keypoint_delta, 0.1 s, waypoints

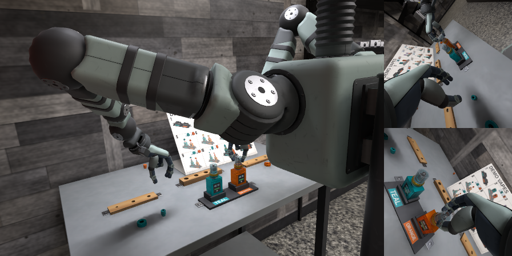R 144 327 831, -3 100 0, -78 -2 63, 20, tips 12 22 104, 20 54 105, 5 55 105, -8 36 47. L -114 314 687, 1 100 0, -70 0 -71, 36, tips 13 -15 105, 20 -63 105, 6 -64 106, -8 -34 55. Base. Camera 451, -2 24 97, 100 7 0

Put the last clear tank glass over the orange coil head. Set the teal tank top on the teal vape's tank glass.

R500500500490499508512500491t502511497i499493498m500496498r500500500 L500500500497500497504500503t500500500i500500500m500499500r500500500 B500500500
